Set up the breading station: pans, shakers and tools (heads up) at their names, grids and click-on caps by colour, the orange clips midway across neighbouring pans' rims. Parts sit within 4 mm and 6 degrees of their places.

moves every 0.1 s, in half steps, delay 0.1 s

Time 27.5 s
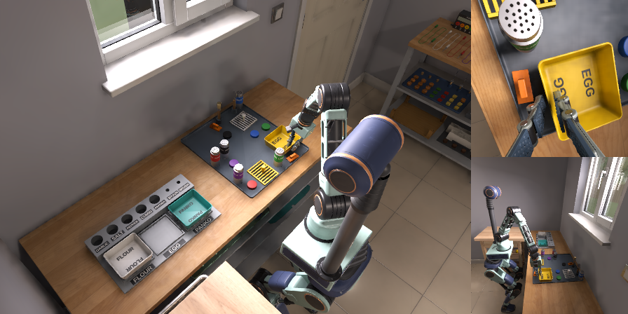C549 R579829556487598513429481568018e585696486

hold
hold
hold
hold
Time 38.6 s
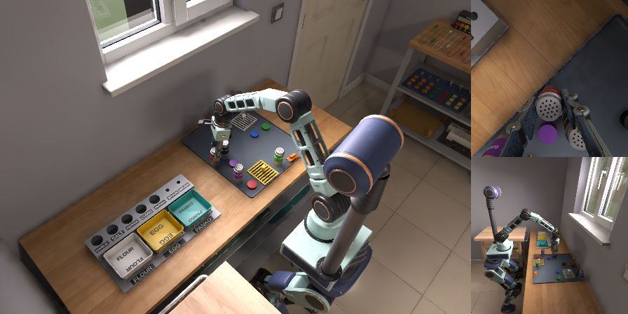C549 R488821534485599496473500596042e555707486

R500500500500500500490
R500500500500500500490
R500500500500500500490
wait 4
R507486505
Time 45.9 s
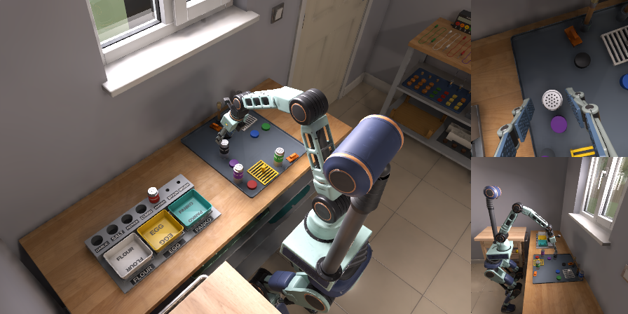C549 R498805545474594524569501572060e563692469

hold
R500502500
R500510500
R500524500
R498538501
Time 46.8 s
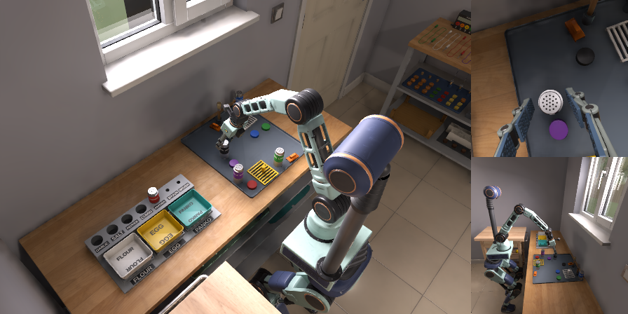C549 R498816545474593524570501572060e560696474

R499522498
R500510500
hold
hold
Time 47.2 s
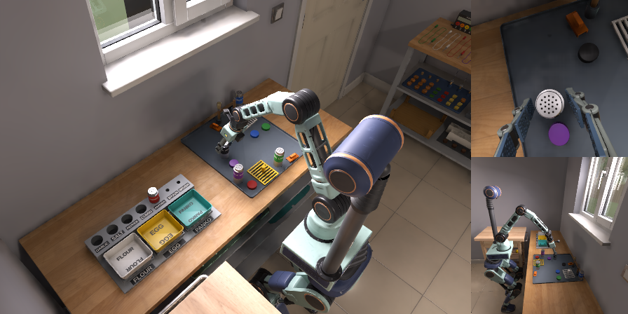C549 R498821545474593524569501572060e558698476

R500500500500500500460
R500500500500500500460
R500500500500500500460
R500500500502500499460
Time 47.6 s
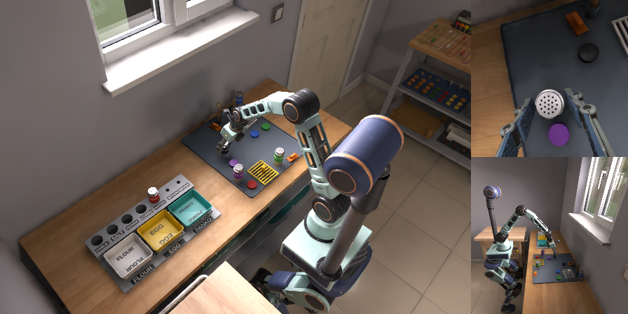C549 R498821545474593524569501572050e558698476

R500500500500500500490
R500500500500500500490
R500500500500500500490
hold
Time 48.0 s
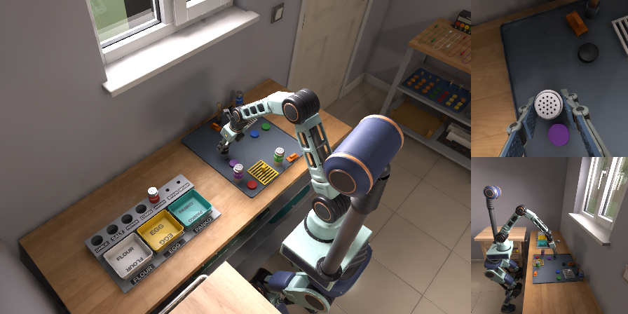C549 R498821545474593524570501572041e558698476

hold
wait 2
R500484500
R497466497
R490446488
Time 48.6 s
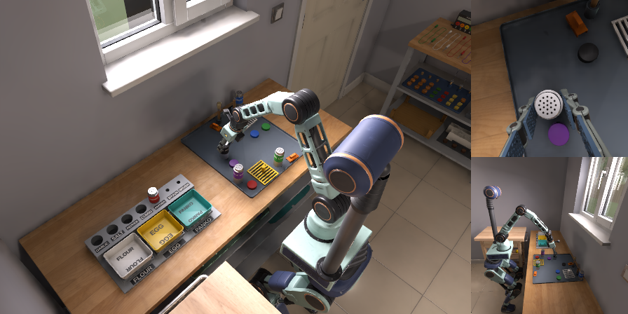C549 R498820545474593524569501572041e558697475

R477436475
R459434456500498500500
R442440442500494500500
R431452432500490497500
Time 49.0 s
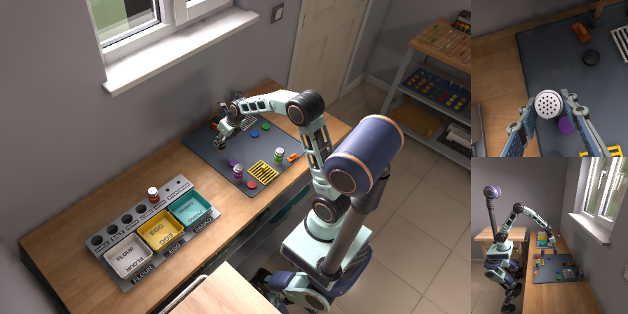C549 R493807539474593524569501572041e560693467

R429464429499488498500
R426470426500486500500
R426474426500486500500
R424480426500488500500
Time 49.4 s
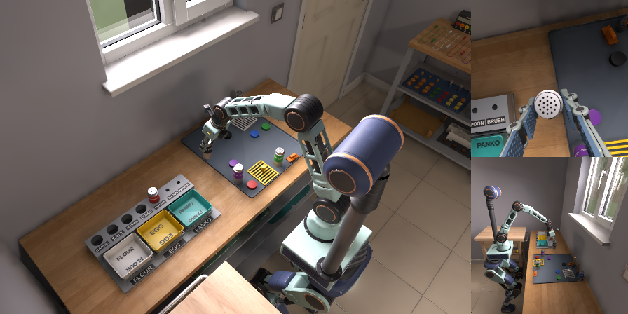C549 R477798524473594522563500578041e557691460

R422484424498486501500
R424486423498486501500
R425484424500486500500
R424486426501488502500
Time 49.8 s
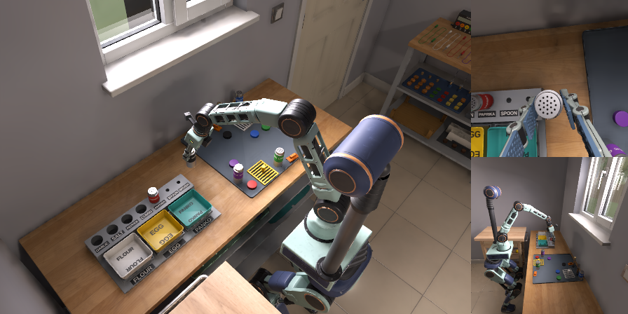C549 R461795507471594519554500584041e552692455

R424486426500488503500
R426486426498486501500
R425486424500486500500
R425486424500486500500
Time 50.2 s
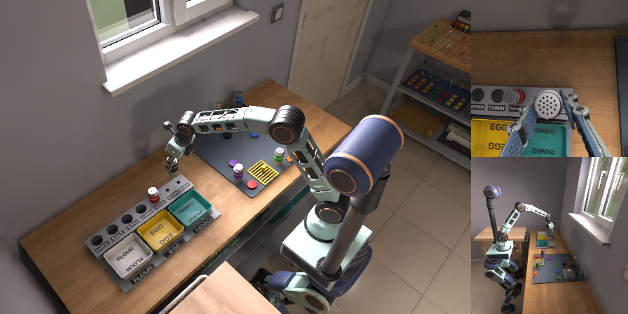C549 R444792491469594516546500589041e544696451

R425488424498488501500
R424490426500488503500
R424494426501486502500
R421500423500486500500
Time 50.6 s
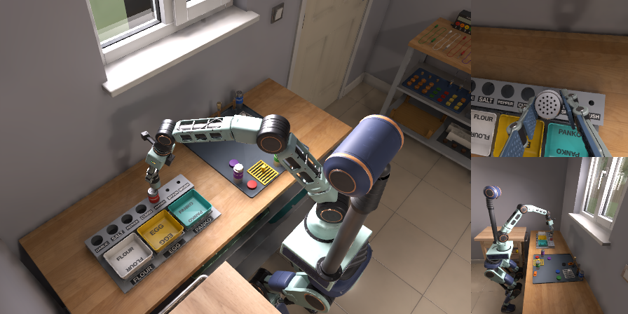C549 R428789474468594513537500593041e534703448

R424512426498488501500
R428526427500488503500
R433538434500490503500
R447554448
